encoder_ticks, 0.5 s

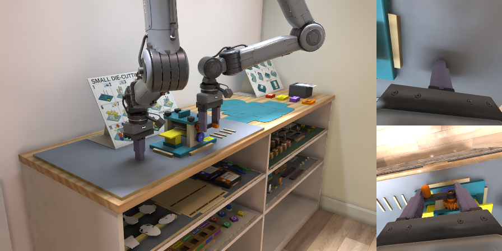R joints -28 29 -40 118 -10 -79 58, 140 -124 945, -1 0 -100, 0 100 0, 65. L joints -15 7 -31 90 4 -73 28, 269 97 864, 0 0 -100, 0 100 0, 0. Torso joints 774. Base. Camera -541 831 1307, 60 -74 -30, -77 -63 0
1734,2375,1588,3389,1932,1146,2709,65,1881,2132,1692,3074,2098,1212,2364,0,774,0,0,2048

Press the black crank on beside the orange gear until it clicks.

1743,2407,1548,3400,1957,1157,2731,55,1879,2131,1688,3052,2100,1234,2366,0,773,0,0,2048
